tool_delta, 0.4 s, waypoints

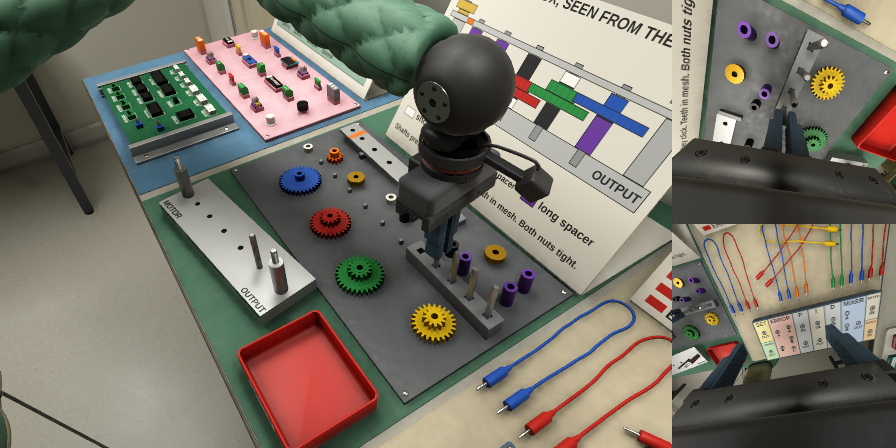R 227 202 84, 0 100 0, 51 0 -86, 110. L 105 424 395, 0 100 0, -76 0 -65, 6. Camera 485, -3 70 72, 100 4 0

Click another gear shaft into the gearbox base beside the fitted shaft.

R500500500500500500500 L497502460500500500494
